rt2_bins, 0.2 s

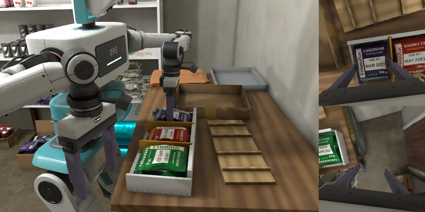R 270 -360 168, 0 0 -100, -14 -99 0, 97. L 292 168 83, 0 0 -100, 16 -99 0, 113. Base. Camera 567 -785 560, -30 87 -40, 95 31 -3

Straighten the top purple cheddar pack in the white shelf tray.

0 128 128 128 128 128 128 61 128 128 137 128 128 128 29 128 128 128
